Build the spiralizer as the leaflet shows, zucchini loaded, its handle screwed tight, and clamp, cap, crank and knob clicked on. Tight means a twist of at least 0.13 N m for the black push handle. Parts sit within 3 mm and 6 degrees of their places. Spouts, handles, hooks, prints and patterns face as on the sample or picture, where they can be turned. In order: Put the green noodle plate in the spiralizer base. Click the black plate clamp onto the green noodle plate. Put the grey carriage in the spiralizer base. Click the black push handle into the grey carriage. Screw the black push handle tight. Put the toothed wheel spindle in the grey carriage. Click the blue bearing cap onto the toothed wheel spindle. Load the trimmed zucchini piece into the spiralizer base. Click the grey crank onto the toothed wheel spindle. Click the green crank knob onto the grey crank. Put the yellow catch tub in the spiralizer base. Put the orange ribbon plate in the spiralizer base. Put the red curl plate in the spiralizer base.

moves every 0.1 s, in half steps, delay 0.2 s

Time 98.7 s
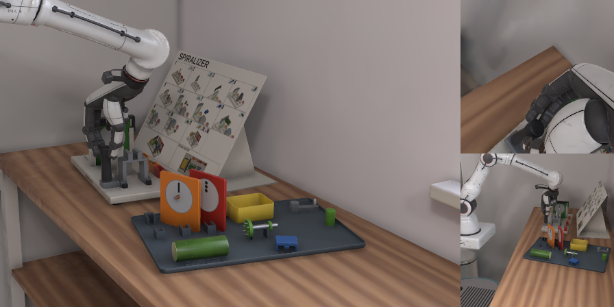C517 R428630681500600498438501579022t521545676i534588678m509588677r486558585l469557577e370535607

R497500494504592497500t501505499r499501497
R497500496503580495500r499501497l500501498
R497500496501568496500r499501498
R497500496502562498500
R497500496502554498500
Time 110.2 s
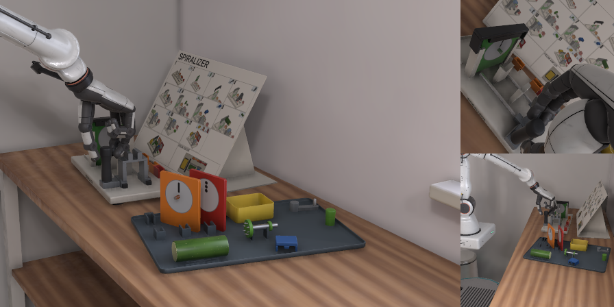C517 R428630681501600499565500576034t521539676i533594678m509594678r486557594l470556585e340526589

R502498498502460502500
R500498500502456502500
R502498500502454502500
R502498500500454502500
R502498500500446502500
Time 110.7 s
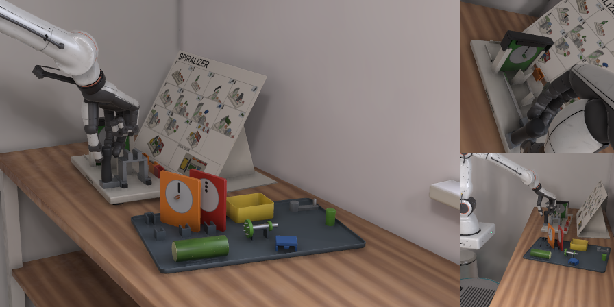C517 R428630681501600499532500595034t521539676i533594678m509594678r486557594l470556585e346526593

R500498500500434502500
R502498498500428502500
R502500498500454502500
R500500498501484504500
hold
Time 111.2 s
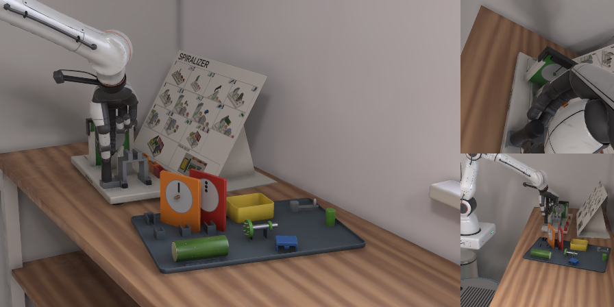C517 R428630681502600500476501597034t521539676i533594678m509594678r486557594l470556585e359530600

hold
hold
hold
R500496498
R499494496500500498500t500501500i500498500m500498500
Rt500507500i500492500m500492500
